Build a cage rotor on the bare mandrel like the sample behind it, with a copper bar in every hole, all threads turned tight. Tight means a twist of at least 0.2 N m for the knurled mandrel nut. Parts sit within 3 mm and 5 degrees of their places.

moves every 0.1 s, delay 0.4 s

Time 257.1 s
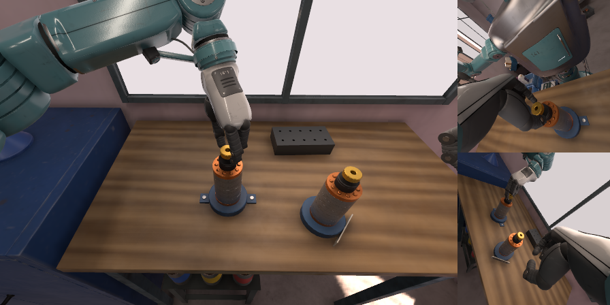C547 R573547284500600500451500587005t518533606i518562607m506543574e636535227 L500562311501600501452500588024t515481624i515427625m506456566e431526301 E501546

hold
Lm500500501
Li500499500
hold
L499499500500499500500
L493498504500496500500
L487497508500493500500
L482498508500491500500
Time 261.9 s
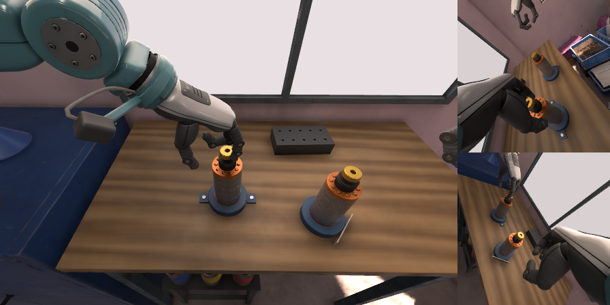C546 R573547284500600500451500587005t518533606i518562607m506543574e636535228 L492561305501600501405501470033t515484624i517415626m506457574e398511283 E501546

L517501509500489500500i497498500
L521500497500490500500i497496500
L520500489500490500500i498493500
L514500479500491500500i499494500
L504500475500491500500i500499500
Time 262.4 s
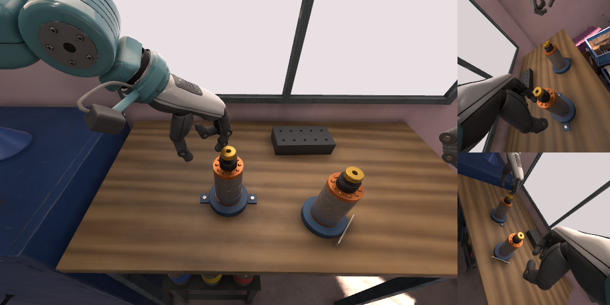C547 R573547284500600500451500587005t518533606i518562607m506544574e637535227 L492561312500600500412500453025t515484624i516430625m506457574e400508283 E501546

L492500479500491500500i501503500
L484501487500491500500i502506500
L481501497500490501500i501510500e488495489
L480501508500489501500i499512500e490497491
L486502518500488501500i498509500e497498497
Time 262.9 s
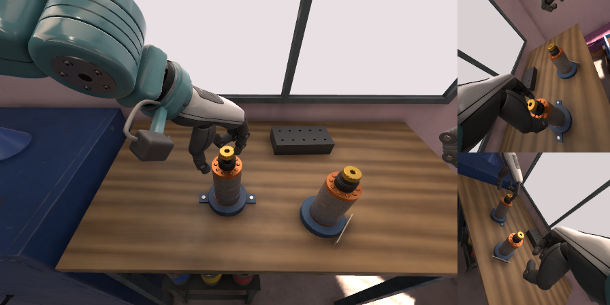C546 R573547284500600500451500587005t518533606i518562607m506544574e636535228 L497561304500600500421501439033t515484624i514415625m506457574e405502283 E501546

L498501521500489500500i497502500
L512501515500490501500i498499500
L520500507500490500500i498497500
L521500497500490500500i500494500
L520500487500491500500i501495500
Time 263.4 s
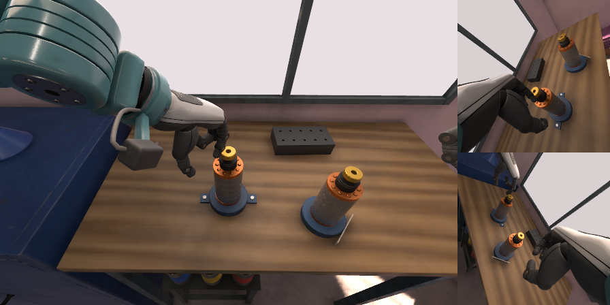C547 R573547284500600500451500587005t518533606i518562607m506544574e637535227 L491562307500600500433500426027t515484624i516428625m506457574e403501280 E501546

L513500479500491500500
L504500477500492500500i502503500e513486495
L501501483500495500500
L503501491i500507500
L506500501
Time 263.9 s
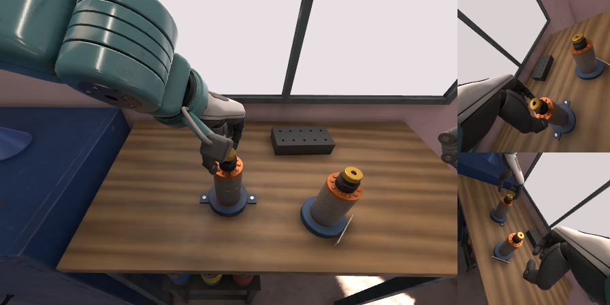C547 R573547284500600500451500587005t518533606i518562607m506543574e636535227 L500562306500600500448500415032t515484624i514418625m506457574e415495284 E501546

L507500511i500501500
L504500516
L499500518i500499500
L493500518
L491500516
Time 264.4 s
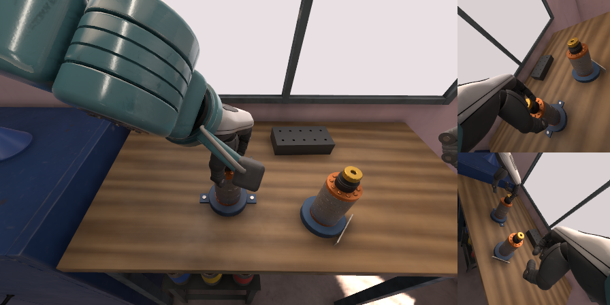C546 R573547284500600500451500587005t518533606i518562607m506543574e636535228 L502562303500600500452500412029t515484624i515424625m506457574e419493284 E501546

L494500510
L498500503
hold
hold
hold
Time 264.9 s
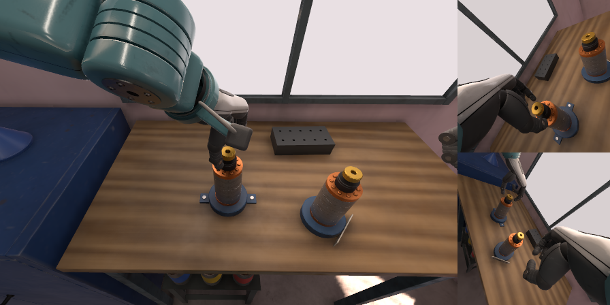C547 R573547284500600500451500587005t518533606i518562607m506543574e637535227 L500562311500600500452500412029t515484624i515423625m506457574e417496285 E501546

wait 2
L499500493500499500500
L499500486500498500500e502493495
L502500482500497500500e506490495
L504501481
L500501481500498500500
L492501482500498500500i500506500
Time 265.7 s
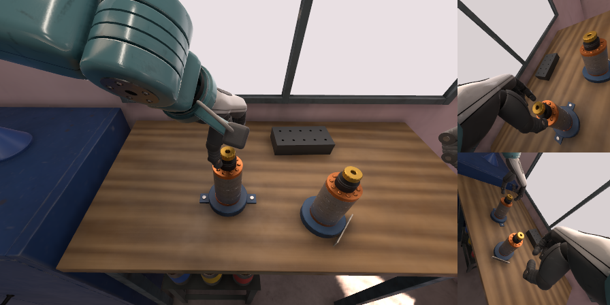C547 R573547284500600500451500587005t518533606i518562607m506543574e636535228 L500562309500600500453500412029t515484624i515423625m506457574e417495284 E501546

L484500490499497500500i500507500
L480500499499497500500i499508499
L480501509500496501500
L487501515500497501500
L499500518500497500500i499498500
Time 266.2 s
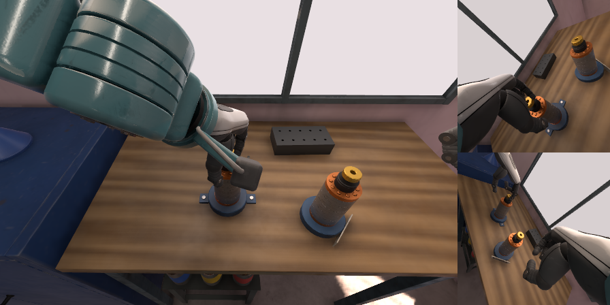C546 R573547284500600500451500587005t518533606i518562607m506543574e636535228 L499562300500600501456501410031t515484624i517420626m506457574e416492282 E501546

L507500517500497500500i499496501
L514500512500498500500i499494501e517498506
L520501505500498500500i500493501e522494505
L521500495500498500500i501495500
L517500488500498500500
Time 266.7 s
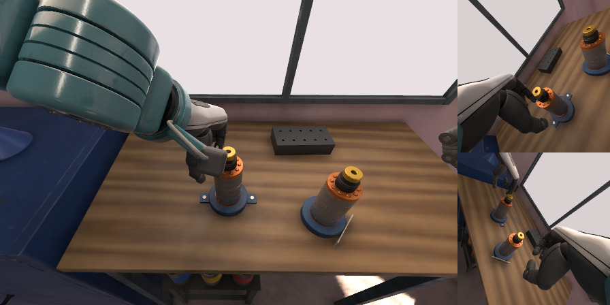C546 R573547284500600500451500587005t518533606i518562607m506543574e637535228 L494562307500600500462500408026t515484624i515429624m506457574e413494282 E501546

L512500491i501501500
L509500498i501503500
L503500506
L497500511i500502500
L492500513
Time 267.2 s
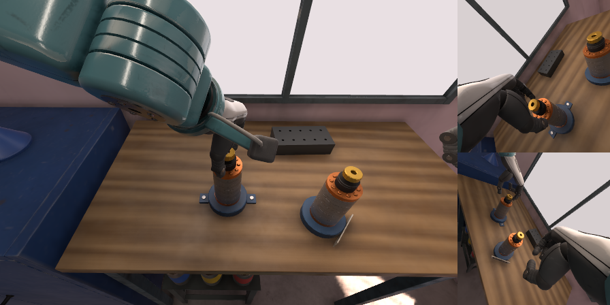C546 R573547284500600500451500587005t518533606i518562607m506543574e636535228 L501562305499600500465500406031t515484624i515419625m506457574e423491284 E501546

L491500512
L494500508
L497500503
hold
hold
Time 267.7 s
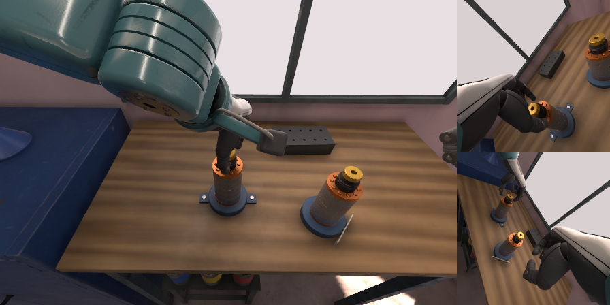C547 R573547284500600500451500587005t518533606i518562607m506543574e637535228 L501562310500600500465500406029t515484624i515422625m506457574e421493285 E501546

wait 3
Lt500501500i500499500m500500501
Lt500507501i501492501m499499511
Lt500517501i503482501m498491531
Lt500524499i505476499m498463547
Lt500522498i505483499m498440539
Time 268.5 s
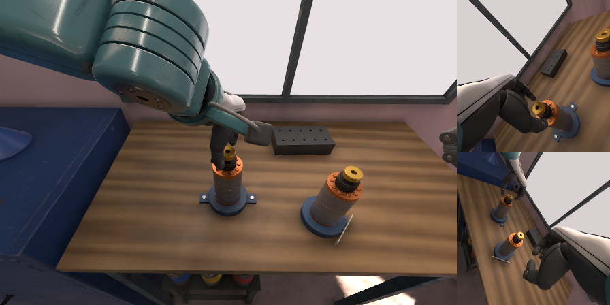C547 R573547284500600500451500587005t518533606i518562607m506543574e636535228 L500562311500600500465500406029t515484624i515422625m506457574e420494285 E501546

Li503489498m500446520
Lm500472503
Lm500489499
hold
L500500500500499500500t500495501i500505501m500505500
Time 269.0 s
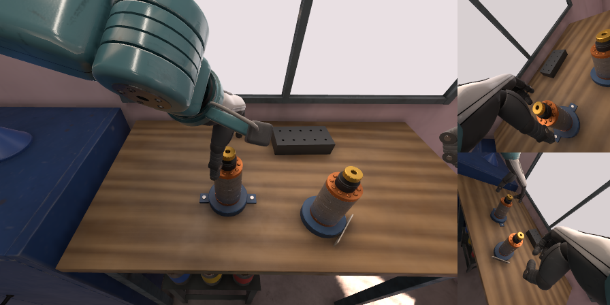C547 R573547284500600500451500587005t518533606i518562607m506543574e636535228 L500562311500600500465500406095t515511623i521396625m504405626e420494285 E501546

L500500500500497500500t500489501i500511501m500512500
L500500500500492500500t500487501i500513501m500512500
L500500500500484500500t500487500i501511500m500512500e516491498
L500500500500475500500t500488500i501510500m500512500
L501500500500467500500t500487500i500510500m500512500
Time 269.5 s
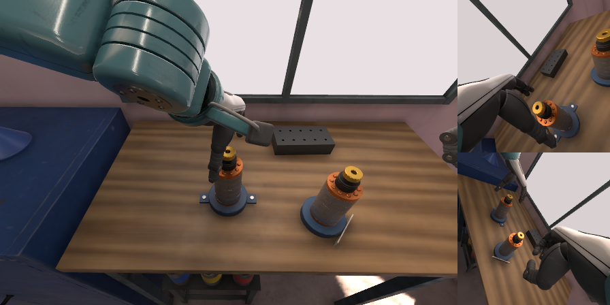C547 R573547284500600500451500587005t518533606i518562607m506544574e637535228 L500562311500600500467500406092t515507624i521401626m504401625e421493285 E501546

L501500500500461500500t500486500i500511500m500512500e540488496
L500500500500458500500t500488500i500511500m500512500
L500500500501458500500t500491500i500510500m500505500
L500501500500459500500t500498500i500506500m500505500e537499497
L500501500500464500500t500498500i500504500e529505501
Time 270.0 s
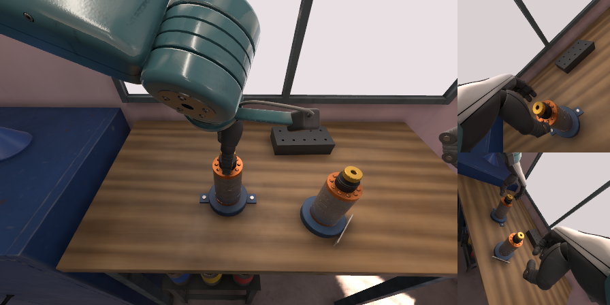C547 R573547284500600500451500587005t518533606i518562607m506543574e636535228 L500562311500600500523500403050t515485624i521420626m504421625e435488283 E501546

L501500499500472500500i500503500m500502500e516513509
L500500499500482500500t501492499i500507499m500503499e508517513
L500500500500490500500t500499500i500501500m500501500
R500500500 L500500500500495500500i500498500e502507505
L500500500e500504503
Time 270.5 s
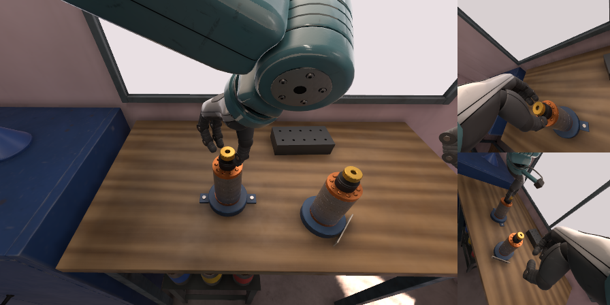C547 R573547284500600500451500587005t518533606i518562607m506544574e636535228 L500562311501600500577500436036t515480624i521429626m504428625e451490284 E501546

Lt500501500e499502502
hold
hold
hold
hold
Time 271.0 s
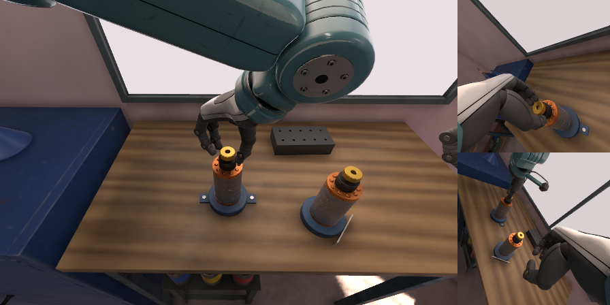C547 R573547284500600500451500587005t518533606i518562607m506544574e636535228 L500562311500600500581500441035t515478624i521428626m504429625e452494287 E501546

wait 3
Lt500495500i500506500m500505500
L501501501500500501500e500506504
Li500506500m500505500
Lt500496500i500506500m500505500
Lt500497500i500506500m500505500
Lt500501500i500501500m500505500
Lm500505500
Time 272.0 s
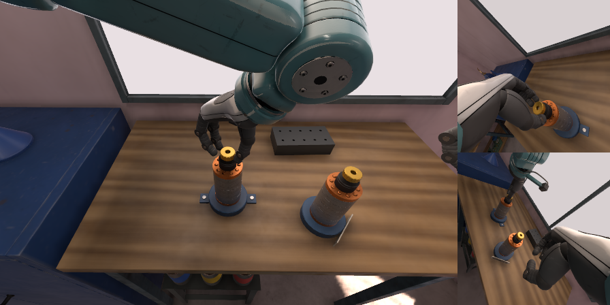C546 R573547284500600500451500587005t518533606i518562607m506543574e636535228 L500562311500600500581500441026t515474624i521433626m504433625e452495288 E501546

Lm500503500
Lt501491498i499510497m500503498
Lt501483496i499514496m500504497
Lt501485496
Lt501484496i499513496m501505498
Li499514496
